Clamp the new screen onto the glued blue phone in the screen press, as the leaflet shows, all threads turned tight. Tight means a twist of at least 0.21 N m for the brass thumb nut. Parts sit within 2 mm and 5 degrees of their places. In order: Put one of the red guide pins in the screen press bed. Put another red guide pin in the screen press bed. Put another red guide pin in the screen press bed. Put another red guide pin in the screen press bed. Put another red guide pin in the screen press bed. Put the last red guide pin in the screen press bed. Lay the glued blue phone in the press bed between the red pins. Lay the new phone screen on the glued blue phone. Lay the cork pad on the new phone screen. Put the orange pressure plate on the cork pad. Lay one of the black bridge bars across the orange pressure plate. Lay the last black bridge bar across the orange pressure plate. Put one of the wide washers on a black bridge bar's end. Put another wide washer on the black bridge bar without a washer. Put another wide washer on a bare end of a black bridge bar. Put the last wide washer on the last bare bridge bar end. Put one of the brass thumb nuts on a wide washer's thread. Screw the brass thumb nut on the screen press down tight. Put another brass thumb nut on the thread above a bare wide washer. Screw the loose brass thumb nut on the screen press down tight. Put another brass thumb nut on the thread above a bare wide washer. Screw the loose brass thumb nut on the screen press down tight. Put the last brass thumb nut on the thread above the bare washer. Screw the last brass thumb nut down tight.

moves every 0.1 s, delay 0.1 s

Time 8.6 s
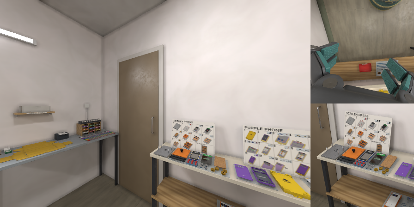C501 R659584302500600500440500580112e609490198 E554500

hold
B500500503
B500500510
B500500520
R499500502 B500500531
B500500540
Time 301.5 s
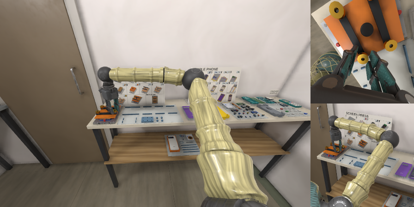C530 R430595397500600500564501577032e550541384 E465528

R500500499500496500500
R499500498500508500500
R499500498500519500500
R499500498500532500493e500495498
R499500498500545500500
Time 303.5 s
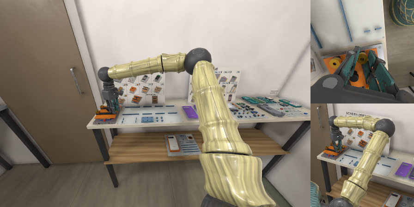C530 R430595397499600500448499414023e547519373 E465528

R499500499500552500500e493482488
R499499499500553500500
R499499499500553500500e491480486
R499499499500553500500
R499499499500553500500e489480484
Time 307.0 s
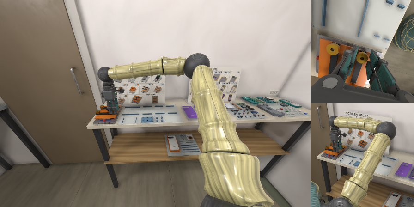C530 R430595397500600499517499401032e548524376 E465528

R500500499500446500500
R499500500500446501500e503517508
R499500500500447501500
R500500499500448500500e501514506
R500500499500448500500
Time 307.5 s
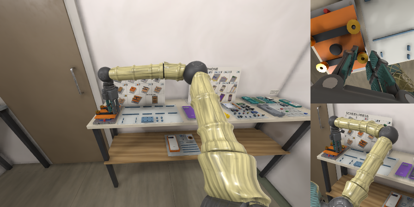C530 R430595397499600499592501461032e549533380 E465528

R500500499500448500500e501514506
R499500500500449500500
R500500500500449500500e500512505
R500500499500458500500
R500500500500470500485
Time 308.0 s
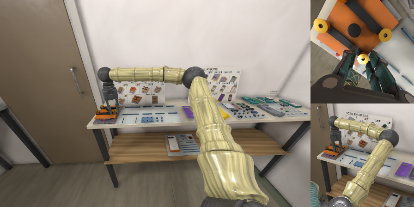C530 R430595397499600500585501553032e550539383 E465528

R500500500500485500500
R499500500500497500500
R499500498500510500500e500501500
R499500498500520500500
R499500499500532500493
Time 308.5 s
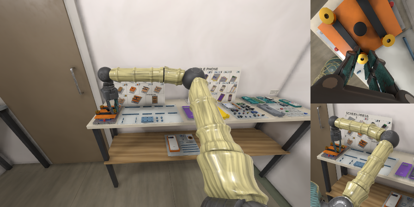C530 R430595397500600500577500564023e550541384 E465528

R499500499500545500504e499491497
R499500498500552500500
R499500498500553500500e499488495
R499500498500553500500
R499500498500552500500e498487494
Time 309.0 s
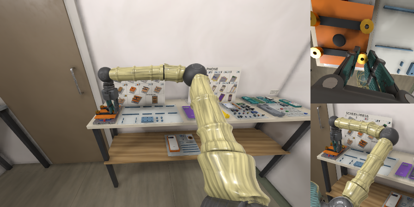C530 R430595398499600500598500480023e549535382 E465528

R498500498500552500500
R498500499500553500500e497486494
R498500499500553500500
R499499499500554500500e497485493
R499499499500555499500
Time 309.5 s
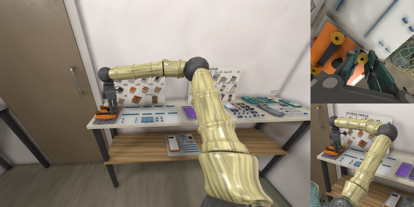C530 R430596398499600500539500408023e548528378 E465528

R499499499500555499500e495484491
R499499499500555500500
R499499499500555500500e495482490
R499499499500555500500
R499499499500554500500e493481488
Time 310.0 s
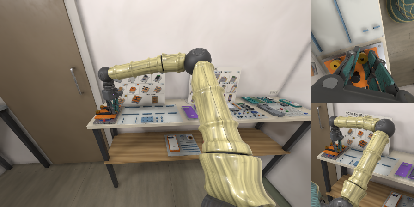C530 R430596397499600499442499419023e546519373 E465528

R499499499500555500500
R499499499500554500500e491481487
R499499499500554499500
R499499499500554499500e489479484
R499499499500554500500
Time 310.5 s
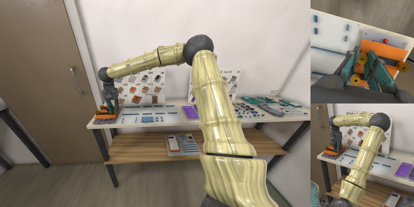C530 R430596397499600499400499508023e542508366 E465528

R499499499500554500500e486478481
R499499499500554499500
R499499499500554499500e483478479
R499498499500554499500
R500498499500554499500e480478476
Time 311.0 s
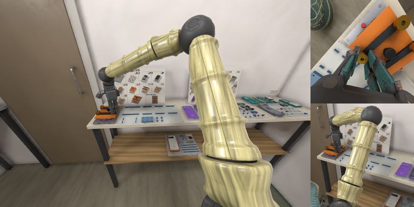C530 R430596397499600500455500589023e535496356 E465528

R500498499500545499500
R500498499500525500500
hold
hold
R500498499500496500510
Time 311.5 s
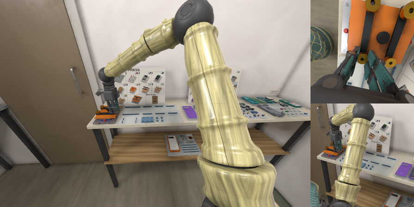C530 R430596397499600500506500600023e528489347 E465528

R499498499500489500509
R500499500500472500500e512513515
R500501500500455500500
R501502501500447500500e521524526
R500500500500446500500
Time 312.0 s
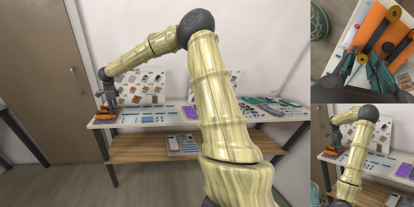C530 R430595397499600500457500590032e532493352 E465528

R499500499500446500500e517524523
R499500499500446500500
R500501500499446500500e513524520
R500500500499446500500
R500500500500446500500e511522517
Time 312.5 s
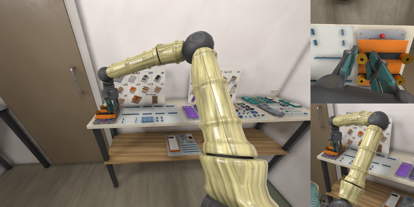C530 R430595397499600499401499511032e541505364 E465528

R499500499500446500500
R499501499500446500500e508521514
R500500500500446500500
R500500500500446501500e507520512
R500500499500446501500
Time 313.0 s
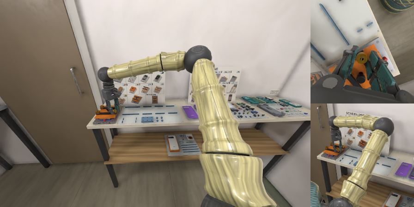C530 R430595397500600499431499428032e546516372 E465528

R500500499500446500500e504519511
R499500500500446500500
R499501500500447500500e503518510
R500500499500446500500
R500500499500445500500e502516508
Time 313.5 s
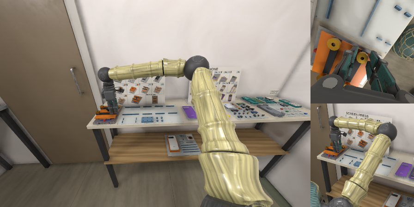C530 R430596397499600499534500406032e548527378 E465528

R499500499500446500500
R500500500500447500500e502516507
R500500500500448500500
R500500500500448500500e502514506
R499500499500448500500
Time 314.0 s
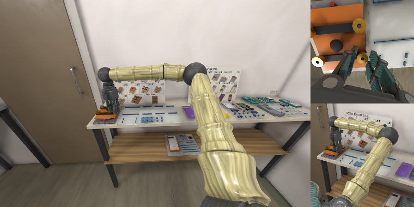C530 R430596397500600500597500478032e549534381 E465528

R499500499500448500500e501513505
R500500500500449500500
R500500500499457500500e501511504
R500499500500470500485
R500500500500485500500
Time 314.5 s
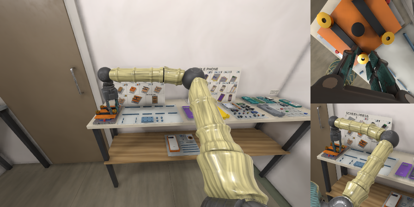C530 R430596397500600499579501561032e549541384 E465528

R499499499500498500500
R498499498500510500500
R499499498500520501500e500498499
R499499498500532500493
R499499498500544500504e499491497
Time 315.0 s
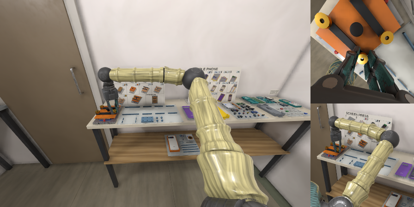C530 R430596397499600500586501551023e550540384 E465528

R499499498500551500500
R498499498500552500500e499487495
R498499498500553500500
R498499498500553500500e498487494
R498499498500553500500
